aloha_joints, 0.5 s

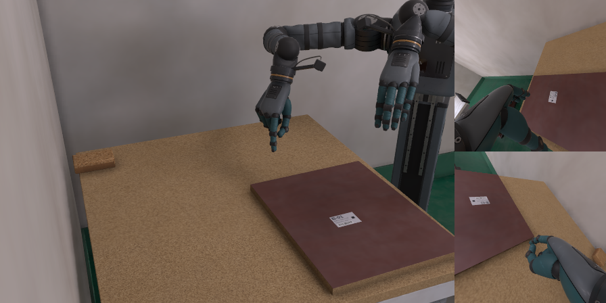R joints 71 73 -63 107 73 -78 46, 452 -305 105, -16 13 -98, 96 -19 -18, 0, tips 33 78 95, 29 110 121, 6 41 64, -10 38 59, -22 37 55. L joints 99 7 -70 80 -121 99 -114, 512 -42 238, 0 0 -100, -100 0 0, 96, tips 15 12 123, 21 -106 124, 4 -106 125, -13 -107 122, -28 -104 102. Torso joints 651. Camera 1586 100 696, -79 -40 -47, -44 90 -2
[1.720, 0.120, -1.228, 1.400, -2.112, 1.729, -1.992, 1.00, 0.015, 0.012, 0.123, 0.021, -0.106, 0.124, 0.004, -0.106, 0.125, -0.013, -0.107, 0.122, -0.028, -0.104, 0.102, 1.244, 1.281, -1.093, 1.866, 1.266, -1.360, 0.798, 0.00, 0.033, 0.078, 0.095, 0.029, 0.110, 0.121, 0.006, 0.041, 0.064, -0.010, 0.038, 0.059, -0.022, 0.037, 0.055, 0.651]

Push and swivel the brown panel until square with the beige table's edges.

[1.722, 0.121, -1.226, 1.403, -2.111, 1.732, -1.991, 1.00, 0.015, 0.012, 0.123, 0.021, -0.106, 0.124, 0.004, -0.106, 0.125, -0.013, -0.107, 0.122, -0.028, -0.104, 0.102, 1.307, 0.893, -1.110, 1.129, 1.264, -1.345, 0.368, 0.00, 0.033, 0.078, 0.095, 0.030, 0.110, 0.121, 0.006, 0.041, 0.064, -0.010, 0.038, 0.059, -0.022, 0.037, 0.055, 0.651]
